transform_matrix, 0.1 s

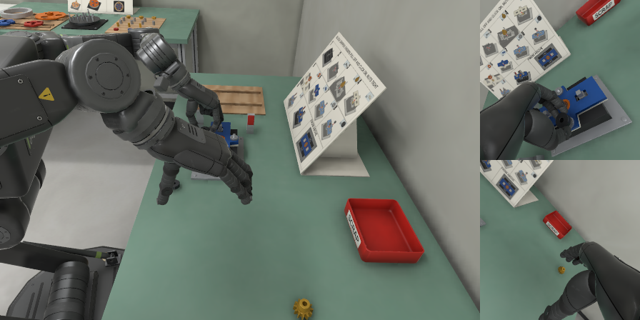R 420 -347 225, 0 0 -100, 100 0 0, 96, tips 15 -12 123, 21 106 124, 4 106 125, -13 107 122, -28 104 102. L 478 24 95, 0 0 -100, -99 17 0, 19, tips 16 -29 124, 24 -63 125, 5 -63 125, -10 -40 61, -21 -40 56. Base. Camera 378 -688 557, 22 76 -62, 97 -24 4
right matrix: -0.001 1.000 0.001 0.420 1.000 0.001 0.001 -0.347 0.001 0.001 -1.000 0.225; gripper: 0.096; thumb: 0.015 -0.012 0.123; index: 0.021 0.106 0.124; middle: 0.004 0.106 0.125; ring: -0.013 0.107 0.122; little: -0.028 0.104 0.102
left matrix: -0.171 -0.985 -0.001 0.478 -0.985 0.171 0.001 0.024 0.000 0.001 -1.000 0.095; gripper: 0.019; thumb: 0.016 -0.029 0.124; index: 0.024 -0.063 0.125; middle: 0.005 -0.063 0.125; ring: -0.010 -0.040 0.061; little: -0.021 -0.040 0.056
base: 0.000 0.000 0.000

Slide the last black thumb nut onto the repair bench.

left matrix: 0.190 -0.982 -0.003 0.478 -0.982 -0.190 0.001 0.023 -0.002 0.003 -1.000 0.097; gripper: 0.004; thumb: 0.018 -0.054 0.116; index: 0.022 -0.051 0.121; middle: 0.005 -0.053 0.121; ring: -0.010 -0.040 0.059; little: -0.021 -0.040 0.054
